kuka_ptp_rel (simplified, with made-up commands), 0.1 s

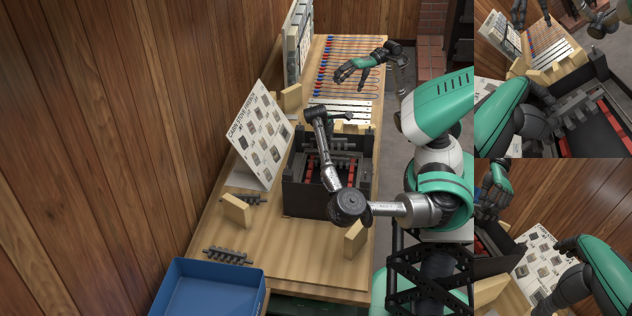R joints 25 48 53 124 99 -97 -8, 362 -363 314, 47 33 -82, 68 46 57, 96, tips 15 -12 123, 21 106 124, 4 106 125, -13 107 122, -28 104 102. L joints 112 28 -74 95 121 -74 -15, 407 -62 274, -9 -6 -99, -1 100 -6, 6, tips 14 -38 124, 21 -60 126, 4 -58 124, -12 -57 121, -27 -56 109. Torso joints 226. Base. Camera 258 1339 1360, 26 -73 -63, -96 -25 -11

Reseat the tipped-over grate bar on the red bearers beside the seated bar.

L: PTP_REL {A1 -2.07, A2 0.23, A3 -1.06, A4 2.00, A5 -2.11, A6 2.17, A7 0.38}
L: GRIP(0.0)
